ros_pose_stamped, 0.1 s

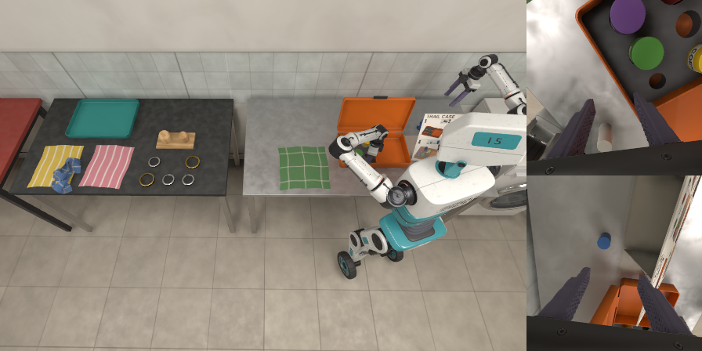R 507 -441 309, 5 17 -98, -94 33 1, 74. L 381 78 111, -5 -6 -100, 74 -67 1, 61. Base. Camera -265 929 1530, 46 -15 -87, -32 -95 -1
right_pose: {position: {x: 0.5070, y: -0.4408, z: 0.3085}, orientation: {x: -0.577, y: 0.812, z: 0.056, w: 0.069}}
right_gripper: {position: 0.0743}
left_pose: {position: {x: 0.3813, y: 0.0778, z: 0.1109}, orientation: {x: 0.913, y: 0.406, z: -0.036, w: 0.019}}
left_gripper: {position: 0.0606}
base: {forward: 0.0000, left: 0.0000, turn_left: 0.000}

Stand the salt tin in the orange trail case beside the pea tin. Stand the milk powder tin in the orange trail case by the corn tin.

right_pose: {position: {x: 0.5441, y: -0.4612, z: 0.2802}, orientation: {x: -0.577, y: 0.812, z: 0.050, w: 0.071}}
left_pose: {position: {x: 0.3364, y: 0.0524, z: 0.1109}, orientation: {x: 0.914, y: 0.406, z: -0.023, w: 0.009}}
left_gripper: {position: 0.0636}
base: {forward: -0.0001, left: 0.0000, turn_left: 0.000}
